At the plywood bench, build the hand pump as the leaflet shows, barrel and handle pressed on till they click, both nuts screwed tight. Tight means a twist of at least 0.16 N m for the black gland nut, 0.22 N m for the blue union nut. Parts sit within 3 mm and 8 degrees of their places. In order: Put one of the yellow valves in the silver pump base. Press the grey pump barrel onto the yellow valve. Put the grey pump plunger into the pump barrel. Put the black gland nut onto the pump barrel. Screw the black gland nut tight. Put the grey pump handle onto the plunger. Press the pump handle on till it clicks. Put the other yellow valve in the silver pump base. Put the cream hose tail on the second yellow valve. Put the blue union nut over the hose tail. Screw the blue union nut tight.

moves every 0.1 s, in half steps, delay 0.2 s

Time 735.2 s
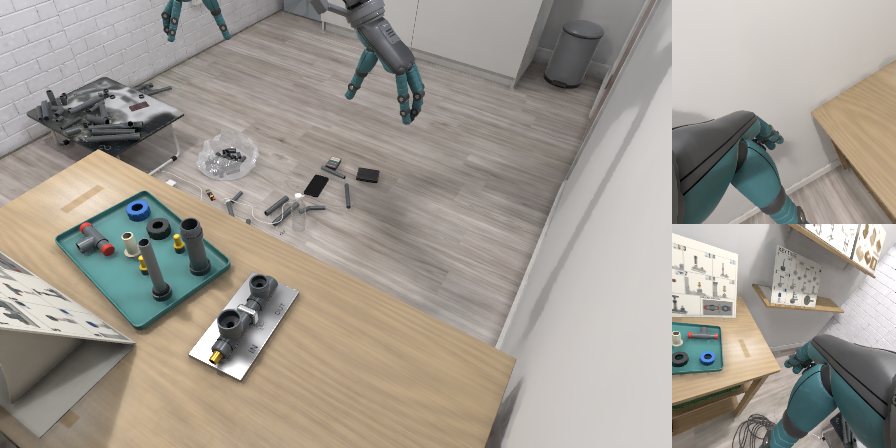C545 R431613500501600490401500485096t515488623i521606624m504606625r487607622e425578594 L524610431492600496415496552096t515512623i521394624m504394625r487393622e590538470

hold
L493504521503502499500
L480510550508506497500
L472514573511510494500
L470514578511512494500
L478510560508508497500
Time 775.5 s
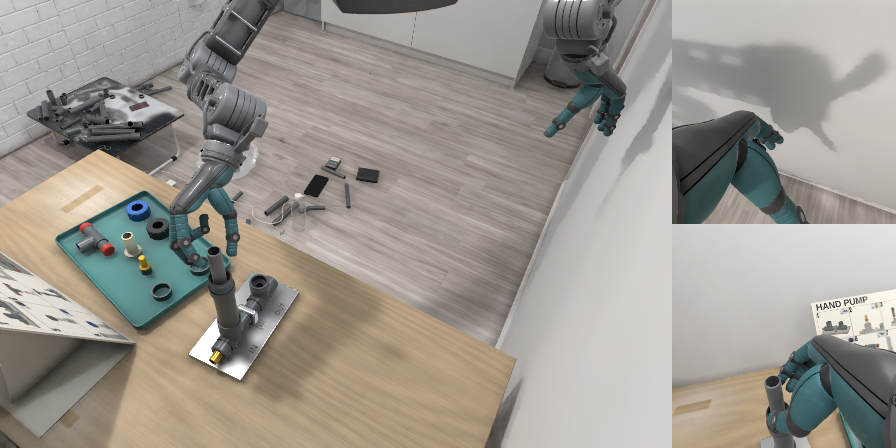C545 R461634365532576443416495446035t515522624i524572625m506572626r490541565e435627488 L613613422494600500403494476096t515512623i521394624m504394625r487393622e639539489

R450440552516478527500e438444525
R441468568517476525500
R435490576517474525500
R432510579516472523500
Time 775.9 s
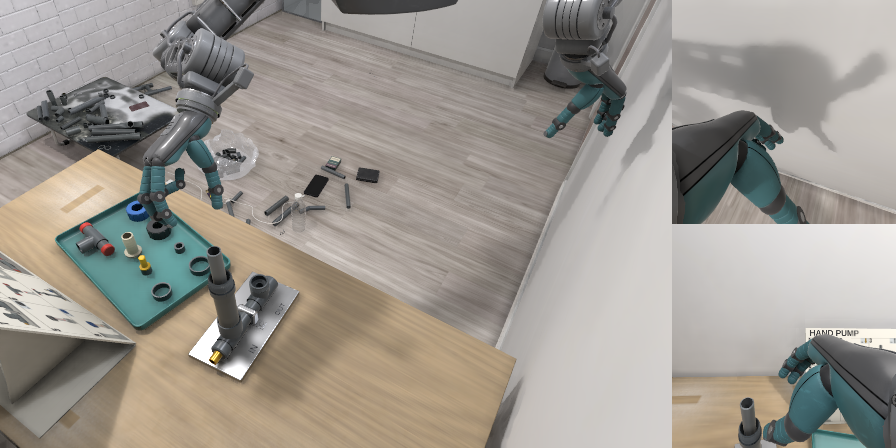C545 R452619374526585454425488435060t515509625i524584625m507584626r490540566e423617490 L613613422494600500403494476096t515512623i521394624m504394625r487393622e639539489

R432524579516472523500
R435538578515474520500
R436548575514474517500
R440556572514474517500
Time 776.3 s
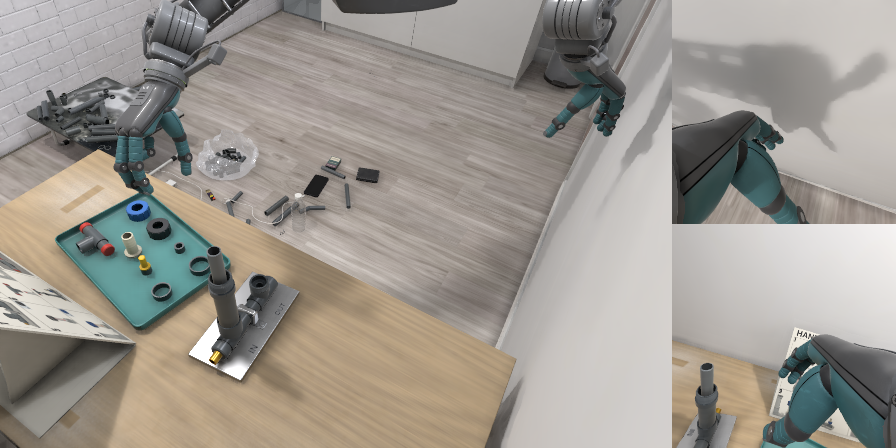C545 R438620391518593469442485420060t515509625i524584625m507584626r490540566e417615507 L613613422494600500403494476096t515512623i521394624m504394625r487393622e639539489

R441564568515472515500e503500582
R445570565513472515500e504494576
R448576562512474512500e506492570
R455582557511474509500
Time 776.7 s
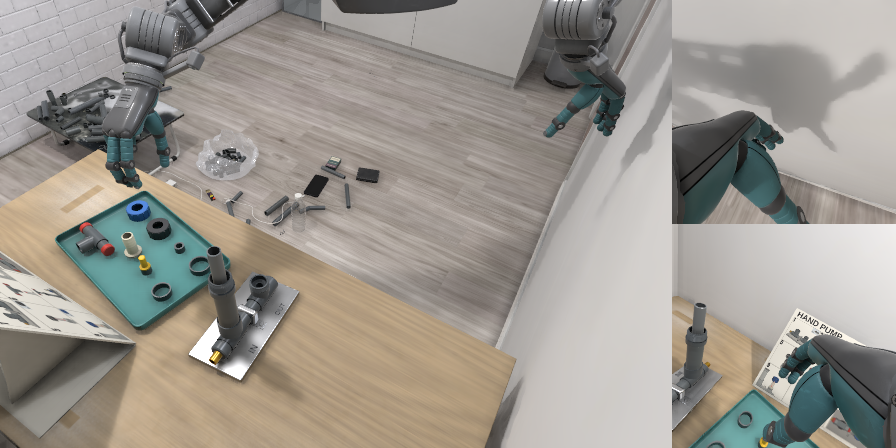C545 R425632407511598481460487409060t515509625i524584625m507584626r490540566e418617524 L613613422494600500403494476096t515512623i521394624m504394625r487393622e639539489

R458588551511474509500
R463594545509474509500
R469598536509476509500
R478598525508478506500
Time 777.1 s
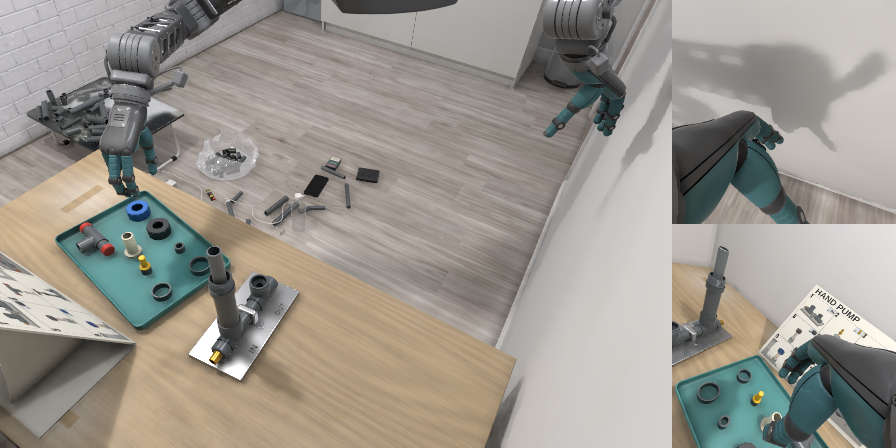C545 R415649420506599491479493402060t515509625i524584625m507584626r490540566e420615537 L613613422494600500403494476096t515512623i521394624m504394625r487393622e639539489

R486594516508478506500
R492578508505482504500
R497556503503488503500
R500530500502494501500
